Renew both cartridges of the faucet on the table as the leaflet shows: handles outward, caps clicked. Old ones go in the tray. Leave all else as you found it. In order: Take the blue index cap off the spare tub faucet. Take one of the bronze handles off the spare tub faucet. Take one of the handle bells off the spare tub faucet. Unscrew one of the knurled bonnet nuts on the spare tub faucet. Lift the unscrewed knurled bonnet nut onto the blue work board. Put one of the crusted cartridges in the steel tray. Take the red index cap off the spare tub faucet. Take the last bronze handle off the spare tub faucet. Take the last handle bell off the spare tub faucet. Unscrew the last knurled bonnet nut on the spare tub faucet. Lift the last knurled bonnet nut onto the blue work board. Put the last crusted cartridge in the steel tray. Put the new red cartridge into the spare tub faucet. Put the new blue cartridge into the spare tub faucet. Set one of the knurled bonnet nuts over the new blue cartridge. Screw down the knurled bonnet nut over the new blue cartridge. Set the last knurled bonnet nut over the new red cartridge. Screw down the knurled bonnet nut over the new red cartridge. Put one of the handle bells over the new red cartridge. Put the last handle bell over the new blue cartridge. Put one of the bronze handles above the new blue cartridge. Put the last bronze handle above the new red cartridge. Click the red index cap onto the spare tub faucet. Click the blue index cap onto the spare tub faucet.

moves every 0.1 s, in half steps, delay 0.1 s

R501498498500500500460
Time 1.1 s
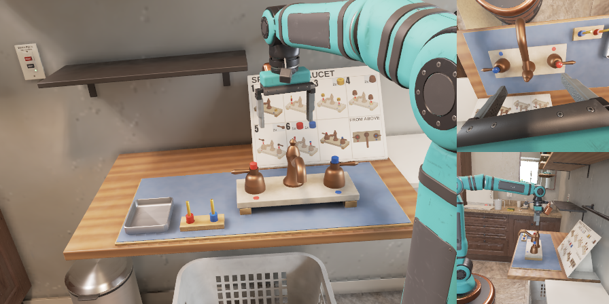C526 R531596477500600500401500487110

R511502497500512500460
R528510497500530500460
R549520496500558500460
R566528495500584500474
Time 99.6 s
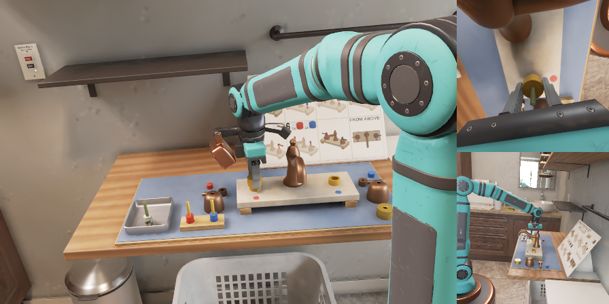C526 R509637477500600500533500406037

R502498499500364500500
R502498501500364500500
R502498501500364500500
R502498501500372500500
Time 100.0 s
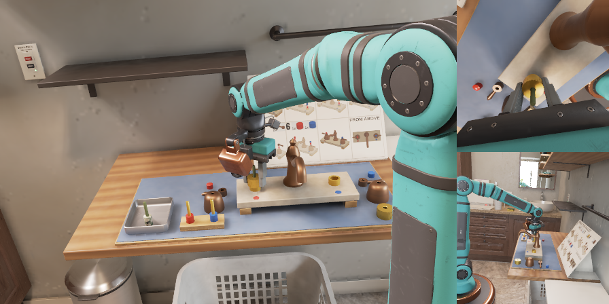C526 R509637477500600500592500461037

R501494498500410500500
R501490498500454500500
hold
hold
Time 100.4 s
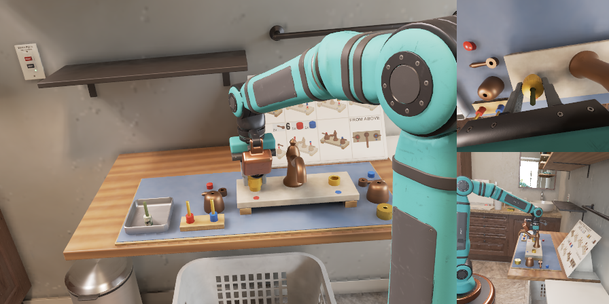C526 R509636477500600500599500510037

hold
hold
R502476499
R502454499
R501430498
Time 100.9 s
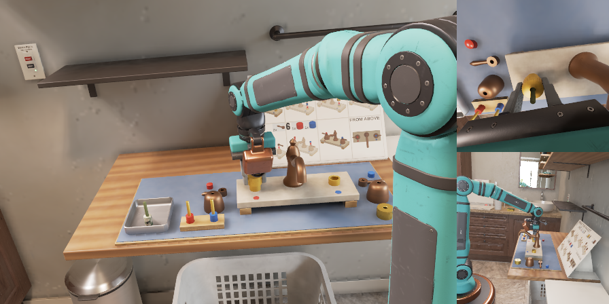C526 R509634477500600500599500511037

R501418498
R496416499500504500500
R488424497500510500500
R460452495500532500500
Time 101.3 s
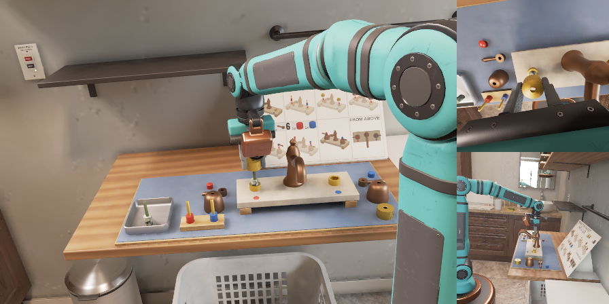C526 R509621477500600500600500509037

R428482491500556500500
R401508490500582500500
R390524487500598500500
R388534486502608501500
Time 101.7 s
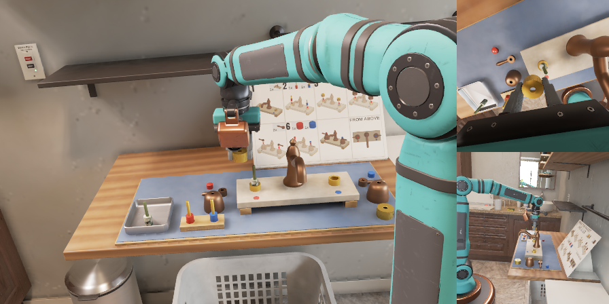C526 R496618475501600500596499474037

R390542487501610502500
R395552489501612502500
R400564488501614502500
R410580488501612502500
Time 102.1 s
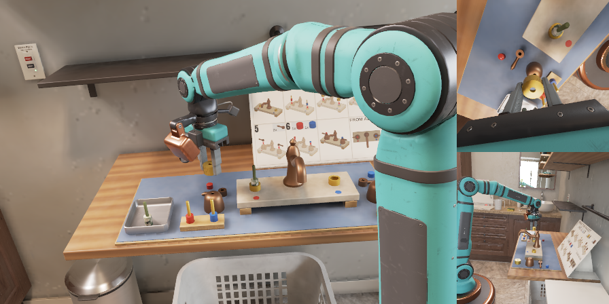C526 R477626473501600500559499419037

R428596491501606502500
R452600493501582502500
R476590496499548502500
R493566496
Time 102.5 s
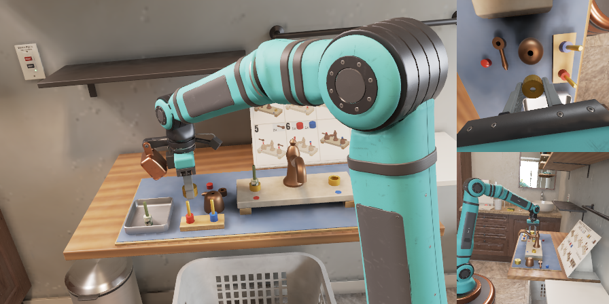C526 R465643472501600500504500400037

R501540498
R502518499
hold
R502500499
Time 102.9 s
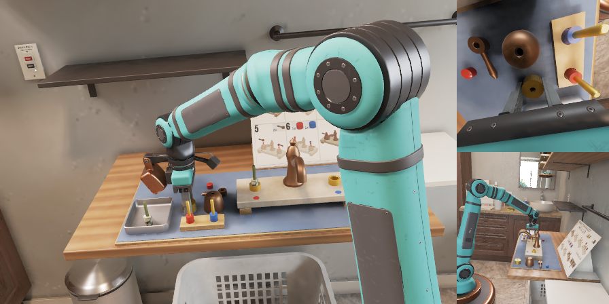C526 R464650472500600500500500400037

hold
hold
R502498499500500500513
hold
hold
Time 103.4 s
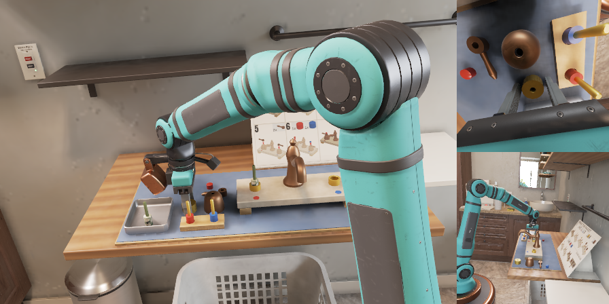C526 R464651472500600500500500400050

hold
R502486499
R502466499
R515438500500506500500
R537414502500518500500
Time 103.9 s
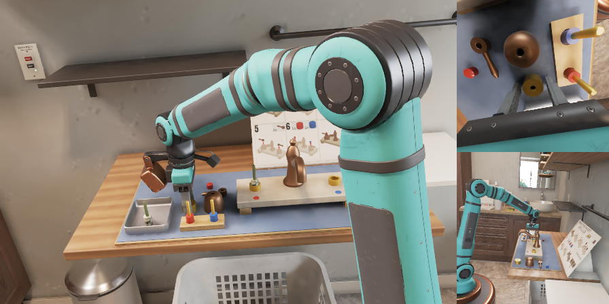C526 R465646472500600500499500400050

R569404506500528500500
R597408507500536500500
R617418511500542500500
R627428511500544500500
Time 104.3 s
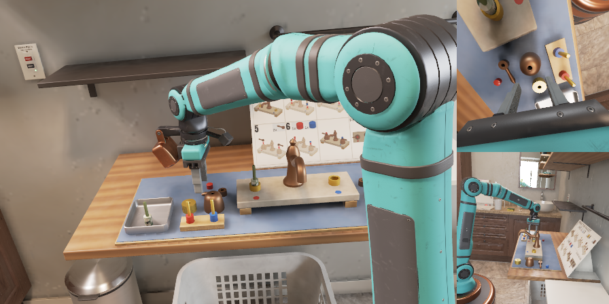C526 R479630474500600500479500402050

R632438510501544498500
R634448511501540498500
R620466509501534498500
R593484508501524498500
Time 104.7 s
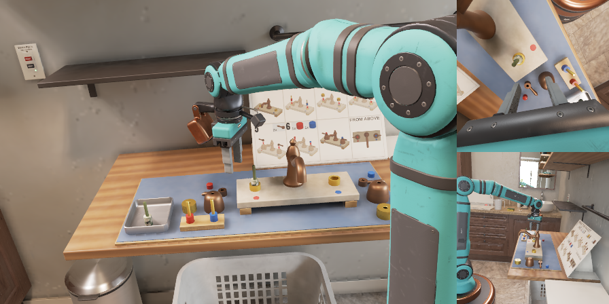C526 R502621476499600500456499410050

R559498505501516498500
R531502502
hold
hold
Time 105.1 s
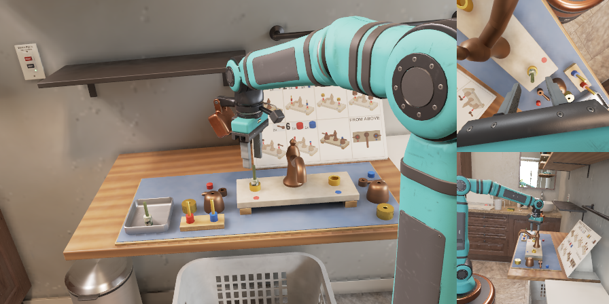C526 R509621477500600500449500414050

hold
R501516498500500500480
R501532498
R501546498
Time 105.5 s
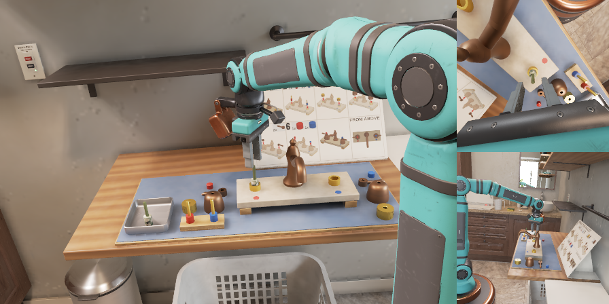C526 R509624477500600500449500414030

R500544500
R501530498
hold
hold
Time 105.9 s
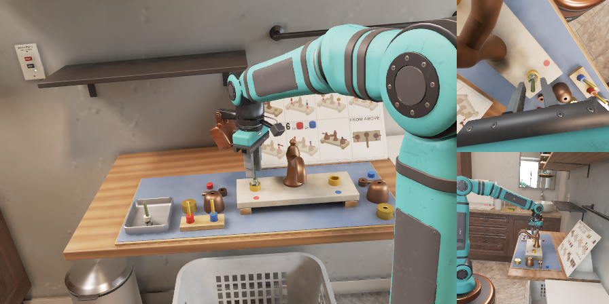C526 R509630477500600500449500414030

hold
hold
R502498499502500501470
hold
hold
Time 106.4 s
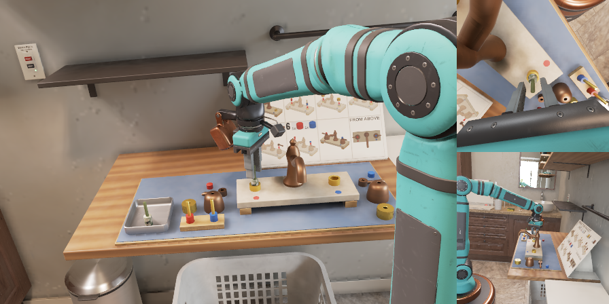C526 R509630477500600500449500414009

R501498498
hold
hold
R501488498
R501468498
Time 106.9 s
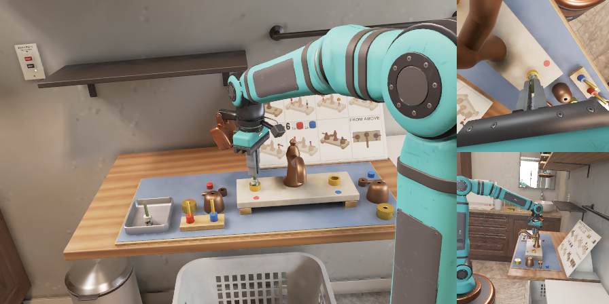C526 R509630477500600500449500414007

R501446498
R501428498
R488432499500502500500
R462452496500506500500
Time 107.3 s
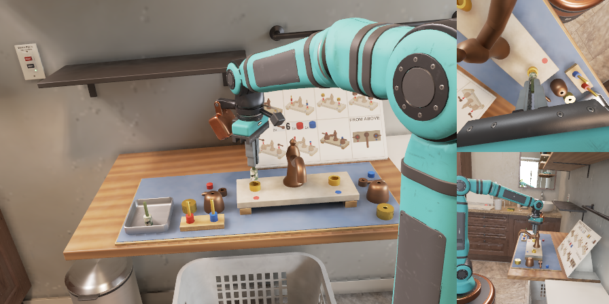C526 R509619476500600501449500414007

R427478495498514499500
R394496492500520500500
R374508491500526500500
R364512489499528502500
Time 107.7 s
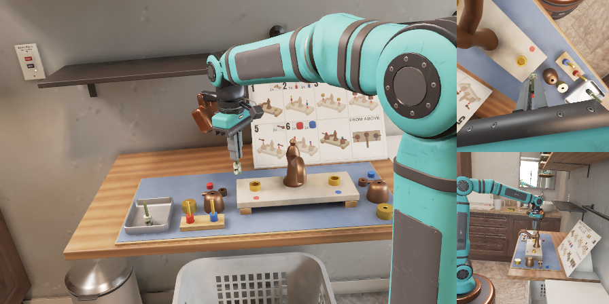C526 R493617476501600500440501420007

R362516488499532502500
R362518488499532502500
R362522488499534502500
R362524488499532502500
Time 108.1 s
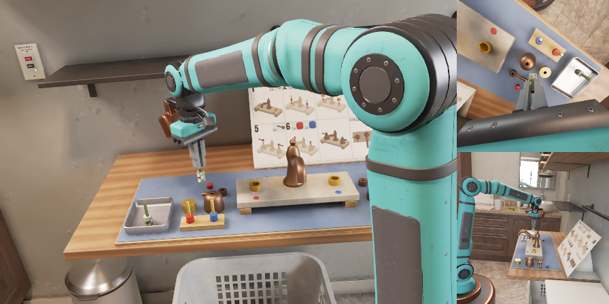C526 R468621474501600500426501433007

R366528489501530502500
R373530489501528502500
R393530490501522502500
R421528493499516502500
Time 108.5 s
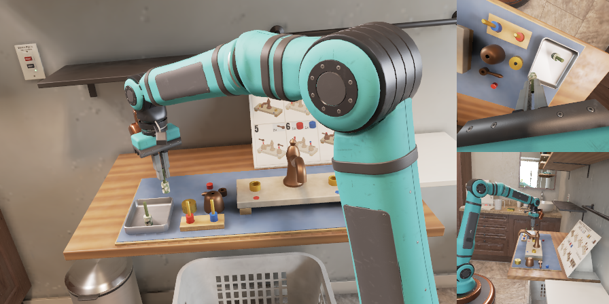C526 R446626472501600500415501447007

R453520496499510502500
R478510496
hold
R501498498
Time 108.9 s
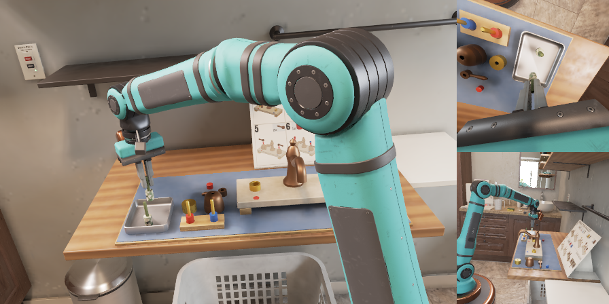C526 R439629471500600500413500451007

hold
hold
hold
R502514501
R499532502
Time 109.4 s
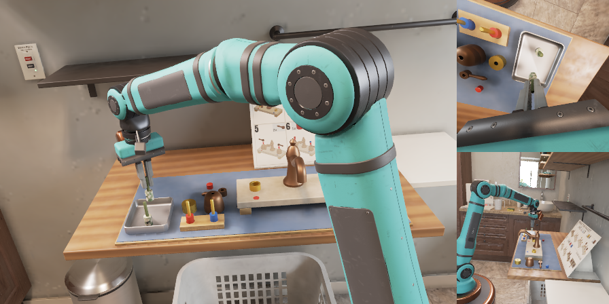C526 R439629471500600500413500451007

R499546502
R500544500
R502534499
R502520499
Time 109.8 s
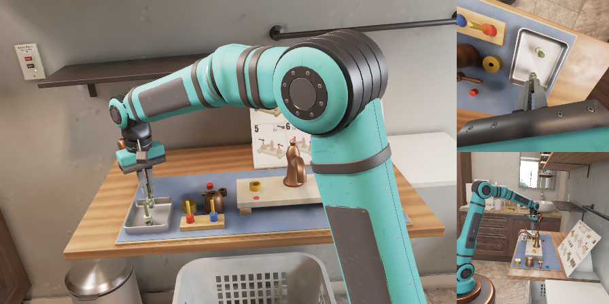C526 R439637472500600500413500451007

R502508499
hold
hold
R502498499500500500523
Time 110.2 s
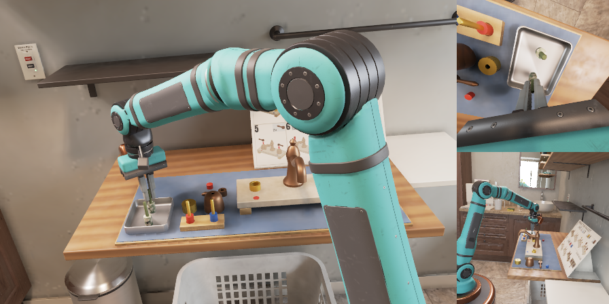C526 R439639472500600500413500451007

hold
hold
hold
R502494499
R502476499
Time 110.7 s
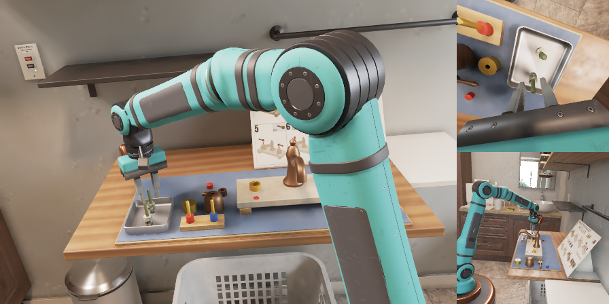C526 R439639472500600500413500451030

R505454497
R518436488500504500500
R537432477500508500500
R570442457500512500500
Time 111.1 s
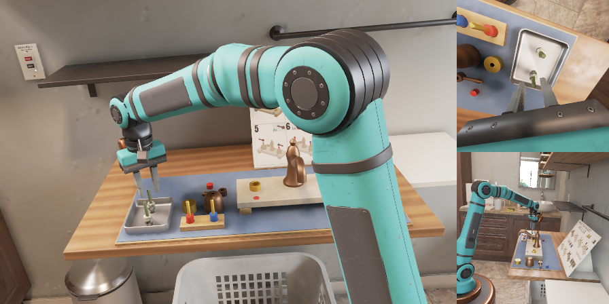C526 R441632471500600500413500452030

R599452440500516500500
R616470430500520500500
R618486430500520500500
R594504442501516498500
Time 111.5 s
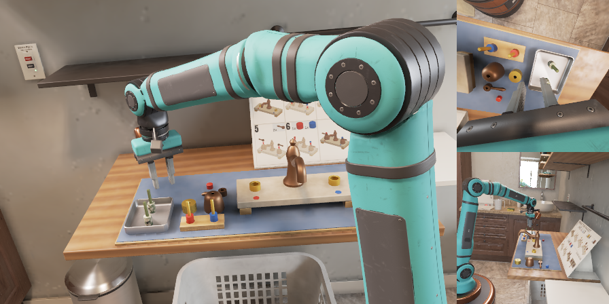C526 R457625461499600500408500461030

R567514460501510498500
R537514479
R517506490
hold
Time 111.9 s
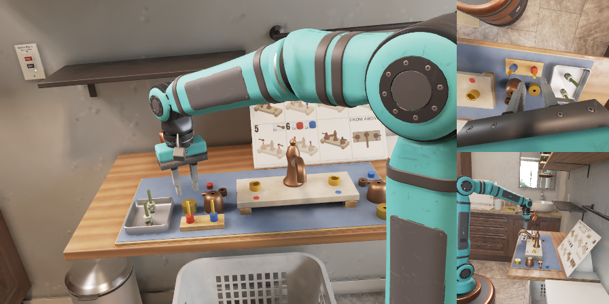C526 R468627455500600500406500466030

hold
R495510497
R490524497
R490542497
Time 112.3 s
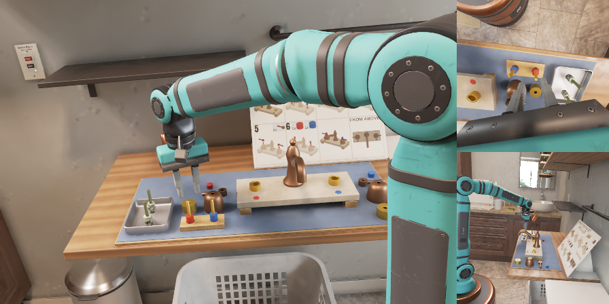C526 R468629454500600500406500466030

R494552498
R498552499
R500540500
R501524498
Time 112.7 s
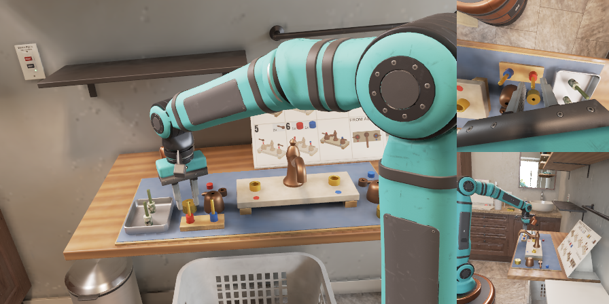C526 R467638454501600500406501466030

hold
hold
hold
R502498499500500500470
hold
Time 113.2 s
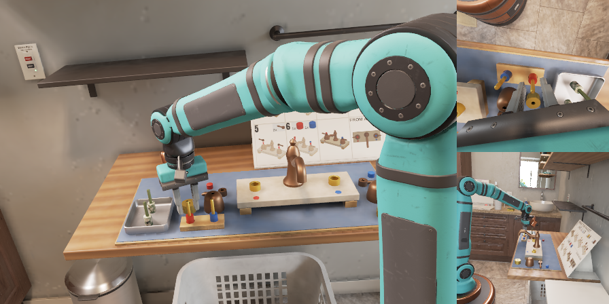C526 R466639454500600500406500466030

hold
hold
R502492499
R502474499
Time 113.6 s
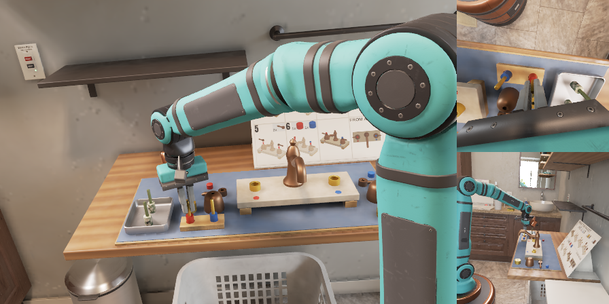C526 R467639454500600500406501466007

R506450502499502502500
R526422511499504502500
R550406524499508502500
R583410539500512500500
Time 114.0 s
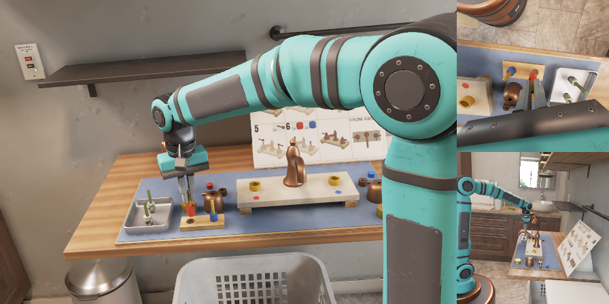C526 R470628456499600500405499468007

R608428554500514500500
R626452563501514498500
R634472565501514498500
R632494564501514498500
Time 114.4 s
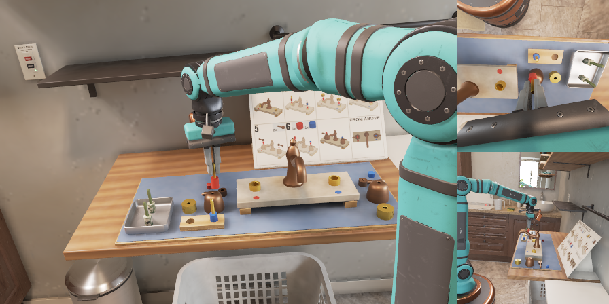C526 R490618467499600500403499477007

R625510560501512498500
R597524547501510498500
R566532530
R533526515
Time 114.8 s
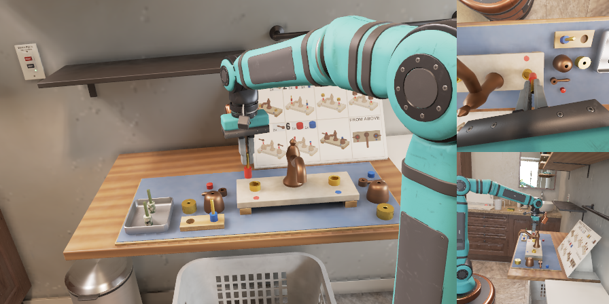C526 R508621476499600499401499483007

hold
hold
hold
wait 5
R501506498
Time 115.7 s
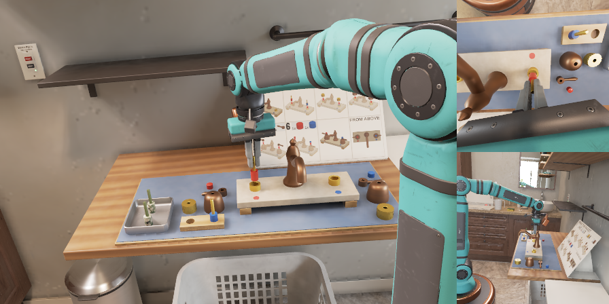C526 R509623477500600500401500483007

R501514498
R501520498
R501520498
R501518498
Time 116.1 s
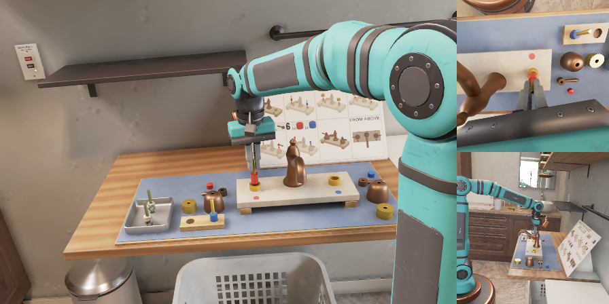C526 R509627477500600500401500483007

R501518498
R501514498
R501512498
hold
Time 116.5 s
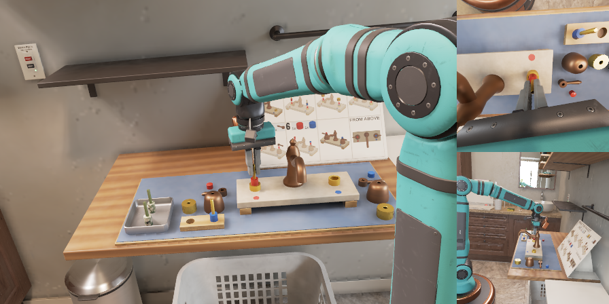C526 R509630477500600500401500483007

hold
hold
R502500499500500500523
hold
hold
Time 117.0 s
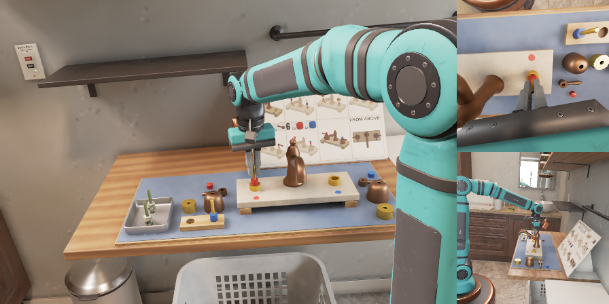C526 R509630477500600500401500483019

hold
R501488496
R501470498
R497450495
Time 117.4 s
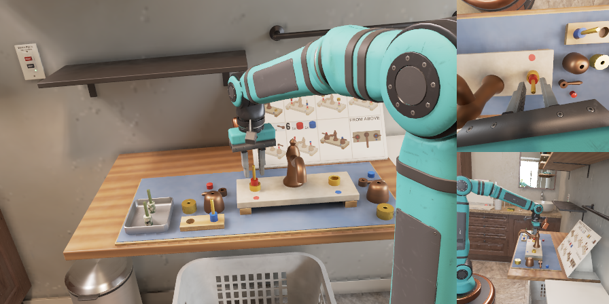C526 R509630476500600500401500483030

R492436492500498500500
R473438476500494500500
R447454459500490500500
R423478440500486500500
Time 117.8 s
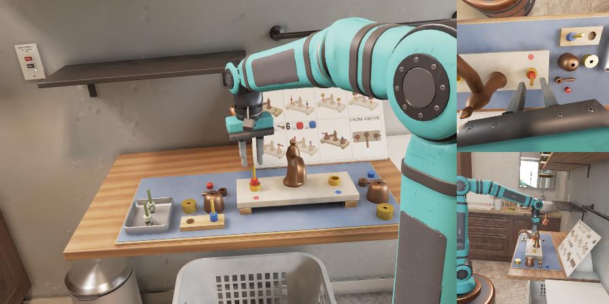C526 R507620474500600500402500481030

R408502428500484500500
R404520425500484500500
R408534428499484502500
R423540440499488502500
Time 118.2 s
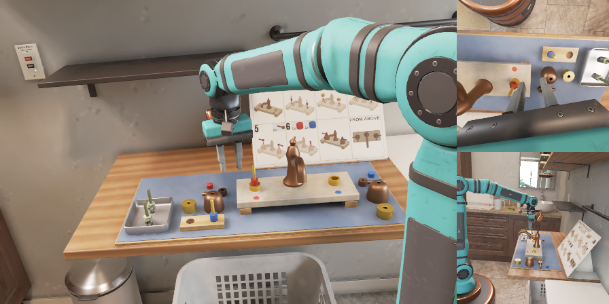C526 R491620462501600500404501472030

R447540457499490502500
R469530475
R487516488
hold
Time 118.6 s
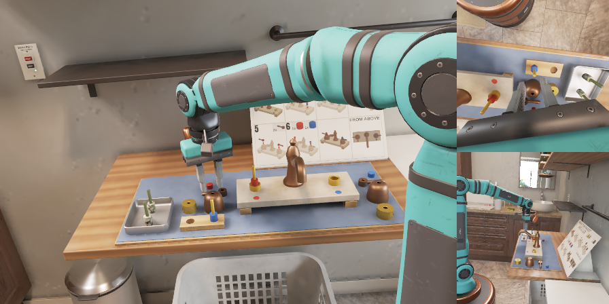C526 R481627455500600500406500467030

hold
hold
R503522495
R504546493
R503564495
